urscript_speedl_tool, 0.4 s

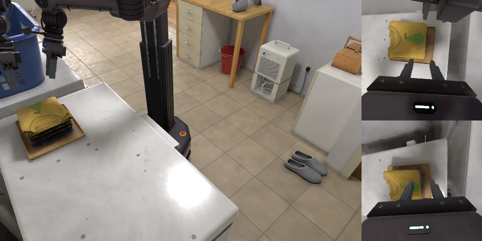R -622 497 771, -1 95 -31, -60 24 76, 43. L -505 490 833, -21 88 -42, -62 21 76, 43. Base. Camera 665, 0 66 75, 100 0 0

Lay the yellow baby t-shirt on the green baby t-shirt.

speedl(in_tool([-0.033, 0.017, -0.066, -0.07, -0.03, 0.12]), a=5) # right
rq_move(109) # right
speedl(in_tool([-0.024, -0.054, -0.073, -0.13, -0.10, -0.03]), a=5) # left
rq_move(109) # left
set_base([0.000, 0.000, 0.000])
